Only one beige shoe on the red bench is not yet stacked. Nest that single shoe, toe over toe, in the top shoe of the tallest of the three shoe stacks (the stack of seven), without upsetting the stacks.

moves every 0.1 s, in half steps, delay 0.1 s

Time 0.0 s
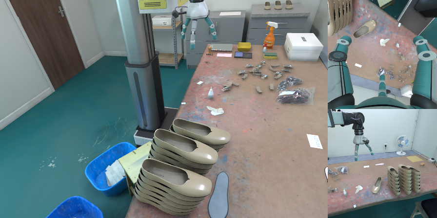C537 R527572464500600500532500595142t500418647i571541647m429541647e521511489

hold
R502500492499508498500t500504500i497498500m503498500
R503500479498520494500t500507500i494497500m506497500
R505500461497536488500t500510500i492495500m508495500
R506498448495552482500t500510500i491495500m509495500
R507496435494564477500t500509500i491495500m509495500
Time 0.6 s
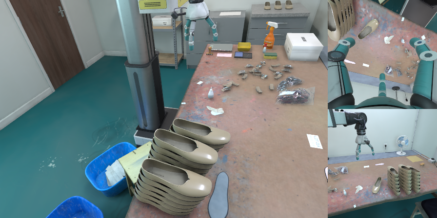C537 R528572457508600497554499584126t500429647i562536647m438536647e518511483

R508492427496572473500t500506500i491495500m509495500
R509490421501574470500t500505500i491495500m509495500
R509488421505576468500t500505500i491495500m509495500
R509484421508576466500t500506500i491495500m509495500
R509482421510574464500t500507500i491494500m509494500
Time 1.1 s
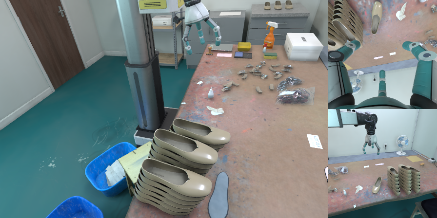C537 R532569436529595486592477531099t500439647i548528647m452528647e510511469

R508480419514572464500t500508500i490494500m510494500
R509478421517570462500t500508500i490494500m510494500
R509478431517560464500t500508500i490494500m510494500
R507480447514548471500t500508500i490494500m510494500
R504486463511532480500t500508500i490494500m510494500
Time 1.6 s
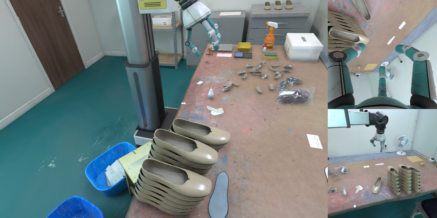C537 R534563417546586477581449473068t500451647i534519647m466519647e503511456

R503492479507518488500t500509500i490494500m510494500
R500496490503508493500t500510500i495497500m505497500
R501498497t500511499i495497499m506497499
Rt500511499
Rt500511500
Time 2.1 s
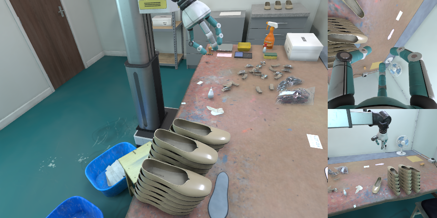C537 R535562414549584476575445464042t500467646i524514647m477514647e502510454

Rt500506499i491495497m509495497
Rt500499500i499500500m501500500
R500502500t500501500m499501501
R500506500t500506499i496498499m503498499
R500514500t500513496i487492494m513492494e501514502
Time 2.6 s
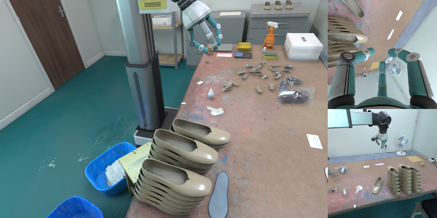C537 R535562414549583476575445464035t500472646i521512646m479512646e502511454

R500520500t500500501i502501501m498501501e501520502
R500528500t500496502e501528502
R500534500e501534502
R500540500e501540502
R500546500e503542501
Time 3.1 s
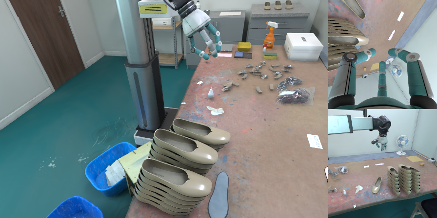C537 R535570414549583476575445464035t500474647i522513647m478513647e502519454

R500552500e504544499
R500558500e508546497
R500556500e506544498
R500554500e503544501
R500554500e503544501
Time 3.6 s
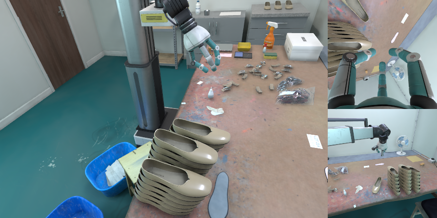C537 R535582414548584476576447464035t500474647i522513647m478513647e503529453

R500552500e501544502
R500554500e503544501
R500554500e503544501
R500554500e503544501
R500554500e501544502
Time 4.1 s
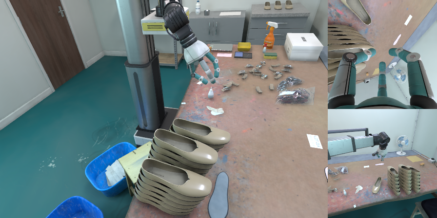C537 R535596414548585476576447464035t500474647i522513647m478513647e503544453

R498554501e501544502
R500554500e501544502
R500556500e503544501
R500552500e501544502
R501552502e501544502
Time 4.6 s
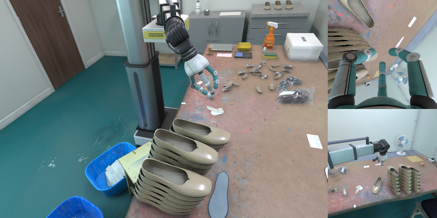C537 R535607414548585477577447464035t500474647i522513647m478513647e503554453

R500554500e501544502
R500556500e503544501
R500556500e503544501
R500554500e503544501
R500554500e501544502
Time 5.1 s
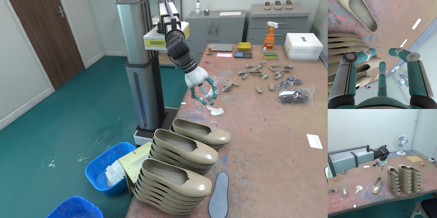C537 R535621414548585476577447464035t500474647i522513647m478513647e503569453

R500554500e501544502
R500554500e501544502
R500552500e501544502
R500554500e501544502
R498554501e501544502
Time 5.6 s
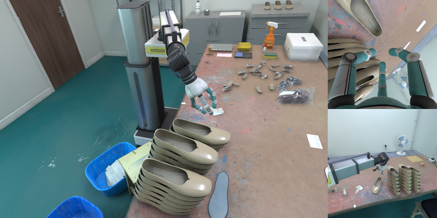C537 R535632414548584476576446464035t500474647i522513647m478513647e503579453

R500554500e501544502
R500552500e501544502
R500552500e501544502
R500554500e503544501
R500554500e503544501
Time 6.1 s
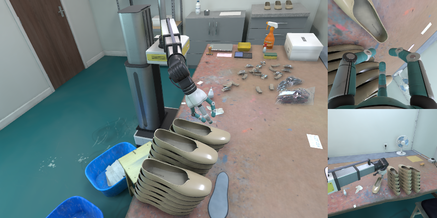C537 R535645414548584476576446464035t500474647i522513647m478513647e503591453

R500552500e501544502
R500548500e499544503
R500542500e498544504
R500534500e498538504
R498524501e499526503
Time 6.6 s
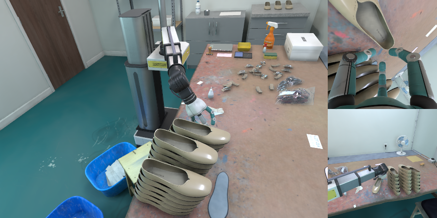C537 R535657414549583476575445464035t500474647i522513647m478513647e502606454

R500516500e501516502
R500508500
hold
hold
R500504500
R500516500e501516502
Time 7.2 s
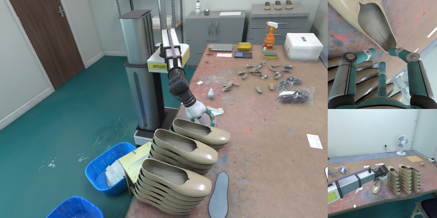C537 R535659414549584476575445464035t500474647i522513647m478513647e502608454

R500534500e503532501
R500548500e503544501
R500554500e504546499
R500552500e504546499
R500546500e501544502
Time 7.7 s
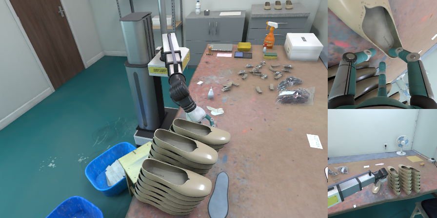C537 R535669414549584476576446464035t500474647i522513647m478513647e502619454

R500530500e499532503
R500512500
hold
hold
hold
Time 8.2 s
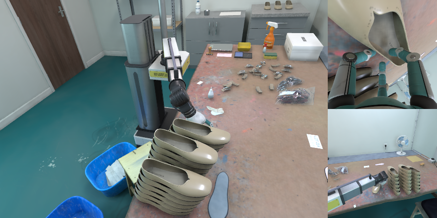C537 R535674414549583476575445464035t500474647i522513647m478513647e502623454

Rt500502500i499499500m502499500
Rt500505500i496498500m505497500
Rt500506500
Rt500506500i495497500m505497500
Rt500506500i495497500m505497500
Rt500506500i495497500m505497500
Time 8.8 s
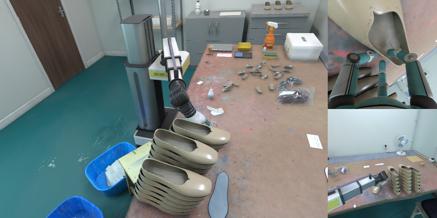C537 R535674414549584476575445464021t500482647i517510647m484509647e502623454

Rt500506500i495497500m505497500
Rt500506500i495497500m505497500
Rt500506500i495497500m505497500
Rt500506499i499499499m506497499
Rt500506499m506497499
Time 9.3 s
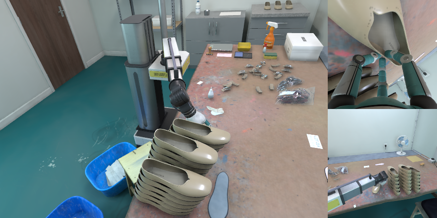C537 R535674414549584476575445464008t500490647i512507648m490506647e502623454

Rt500504499i495497498m503498498
Rt500510494i484491491m513492491
Rt500518488i474485482m522487482
Rt500522485i470483477m525485478
hold
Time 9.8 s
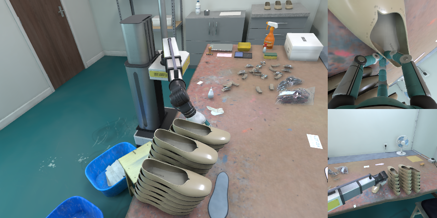C537 R535674414549584476576445464000t500494646i510506646m496503645e502623454

Ri472484478
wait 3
R500494500
R500484500e501484502
R500474500e501474502
R500466500e501466502
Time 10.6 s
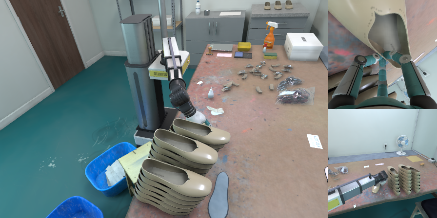C537 R535673414549583476575445464000t500494646i510505646m496503645e502622454

R498458501e499460503
R498450501e498456504
R501442502e495454506
R500440500e496456505
R500446500e498456501
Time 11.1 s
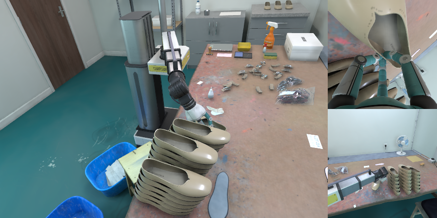C537 R535660414551583475575444465000t500494646i510505646m496503645e501608454

R500446500e500456500
R500448500e501456502
R500448500e500456500
R500444500e498456501
R500444500e498456504
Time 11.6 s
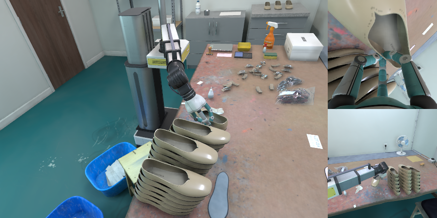C537 R535649414551583475575444465000t500494646i510505646m496503645e502598454

R500444500e499456503
R500446500e499456503
R500446500e499456503
R500446500e499456503
R500446500e501456502
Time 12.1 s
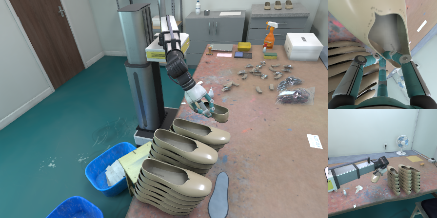C537 R535636414551582475574443465000t500494646i510505646m496503645e501586454

R500448500e501456502
R500446500e499456503
R501446502e499456503
R499448503e499456503
R498448501e499456503
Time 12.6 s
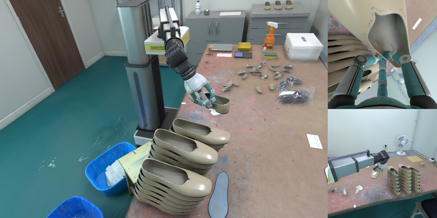C537 R535623414551582475575443465000t500494646i510505646m496503645e502571454

R500446500e498456501
R500446500e498456501
R500450500e502456499
R500458500e505456497
R500468500e506464498
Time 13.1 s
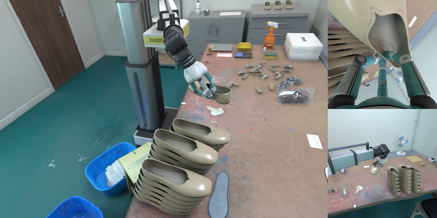C537 R535611414550583475575444465000t500494646i510505646m496503645e502558454

R500480500e502478499
R500492500
hold
hold
hold
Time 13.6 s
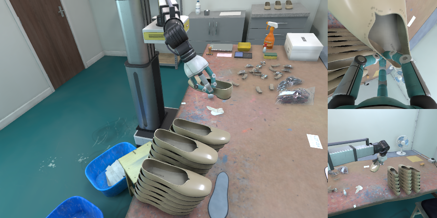C537 R535607414549583476575445464000t500494646i510505646m496503645e502556454

R497498495500510500500
R495498489500522500500
R490498482498534501500
R488500475499542503500
R485500471499552503500
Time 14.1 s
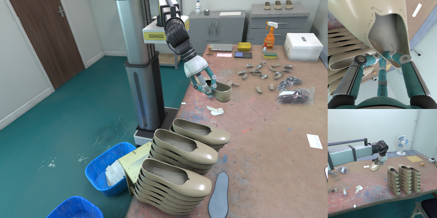C537 R533607411544583466568445452000t500494646i510505646m496503645e503556456

R485500467497558502500
R485498467497558502500
R485498464498558504500
R485498464499560503500
R486500466499560503500
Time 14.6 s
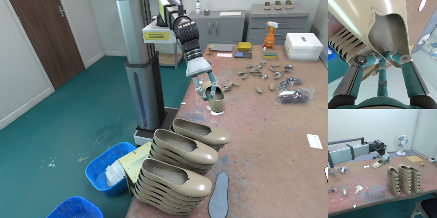C537 R528607400516583447532445423000t500494646i510505646m496503645e514555457

R484500465499560503500
R484498462499560503500
R485498464499560503500
R487498463499558503500
R486500461501558504500
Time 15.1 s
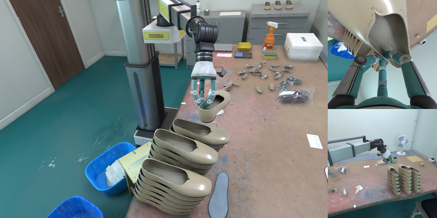C537 R523607391487583446494445417000t500494646i510505646m496503645e524555450

R486500461502560503500
R484500462501560502500
R484498462499560503500
R484498462502560503500
R485498460502560503500
